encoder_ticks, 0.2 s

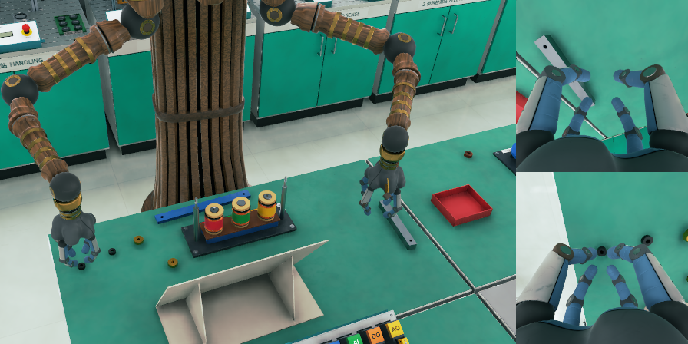R joints 75 74 -98 92 74 -82 -31, 636 -545 57, 0 0 -100, 64 77 0, 33, tips 0 -26 179, 27 0 179, 0 27 179, -26 0 179. L joints 61 83 -102 92 -97 78 -38, 698 423 98, 0 -1 -100, 34 -94 1, 65, tips 0 43 179, 42 0 179, 0 -42 179, -42 0 179. Torso joints 337. Base. Camera 1941 -467 1478, -71 26 -65, 30 95 6
2897,2894,929,3093,2889,1113,1697,33,0,-26,179,27,0,179,0,27,179,-26,0,179,2740,2989,892,3093,939,2941,1618,65,0,43,179,42,0,179,0,-42,179,-42,0,179,337,0,0,2048

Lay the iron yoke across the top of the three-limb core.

2897,2894,929,3093,2889,1112,1697,33,0,-27,179,27,0,179,0,26,179,-26,0,179,2747,2982,890,3056,932,2933,1680,65,0,43,179,43,0,179,0,-43,179,-43,0,179,337,0,0,2048
